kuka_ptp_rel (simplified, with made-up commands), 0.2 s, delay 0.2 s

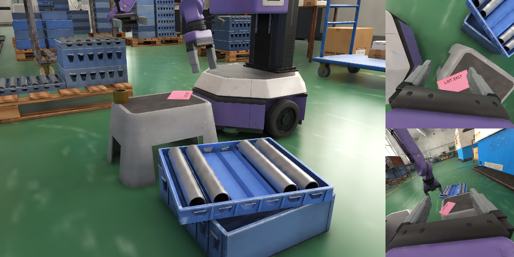R joints 103 45 41 89 53 -71 70, 518 -101 469, 0 100 -7, 100 -1 -8, 94. L joints 135 -12 11 121 -20 -29 -19, 371 208 323, -10 24 -96, 93 38 0, 88. Torso joints 248. Camera 928 1144 496, -45 -83 -34, -88 48 -1

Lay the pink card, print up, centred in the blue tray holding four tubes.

L: PTP_REL {A1 -1.96, A2 -1.13, A3 1.62, A4 -2.15, A5 -7.21, A6 -1.61, A7 1.99}
